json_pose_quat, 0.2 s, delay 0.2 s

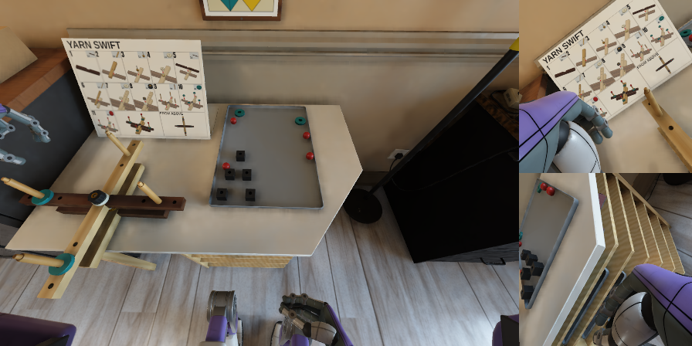R 171 -52 12, 23 96 -15, 70 -27 -66, 4, tips 15 37 125, 21 56 125, 4 56 125, -12 57 122. L 389 539 197, 0 0 -100, -100 -9 0, 48, tips 15 -15 124, 24 -78 126, 7 -79 125, -10 -40 66. Base. Head 7 56. Camera 183 9 496, 55 7 -83, 12 -99 0
{"right": {"position": [0.171, -0.052, 0.012], "rotation": [0.561, -0.724, -0.222, -0.334], "gripper": 0.004, "thumb": [0.015, 0.037, 0.125], "index": [0.021, 0.056, 0.125], "middle": [0.004, 0.056, 0.125], "ring": [-0.012, 0.057, 0.122]}, "left": {"position": [0.389, 0.539, 0.197], "rotation": [0.002, 0.737, -0.676, 0.000], "gripper": 0.048, "thumb": [0.015, -0.015, 0.124], "index": [0.024, -0.078, 0.126], "middle": [0.007, -0.079, 0.125], "ring": [-0.010, -0.040, 0.066]}, "base": [0.000, 0.000, 0.000], "head": [0.119, 0.980]}

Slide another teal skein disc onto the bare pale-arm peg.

{"right": {"position": [0.171, -0.053, 0.012], "thumb": [0.016, 0.038, 0.124], "middle": [0.004, 0.057, 0.125]}, "left": {"position": [0.389, 0.538, 0.197], "rotation": [0.002, 0.737, -0.675, -0.001], "index": [0.024, -0.077, 0.126]}, "base": [0.010, -0.026, -0.207]}
